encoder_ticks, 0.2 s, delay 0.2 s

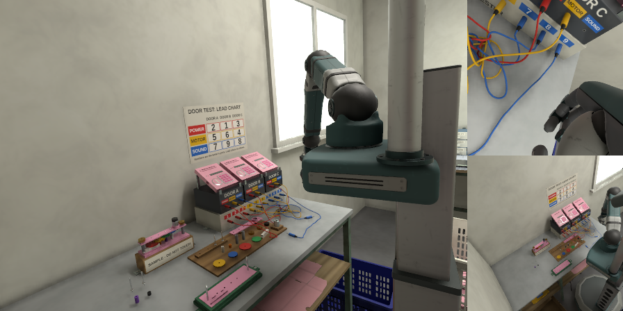R joints 58 56 100 10 -31, 319 -432 122, -42 10 -90, 78 -48 -42, 11, tips 17 28 106, 17 65 108, 6 43 74. Torso joints 806. Camera -76 733 527, 58 -79 -18, -81 -57 -10
2714,2689,3181,2161,1694,11,17,28,106,17,65,108,6,43,74,806

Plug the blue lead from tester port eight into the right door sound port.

2696,2695,3168,2310,1251,11,17,28,106,17,65,108,6,43,74,806
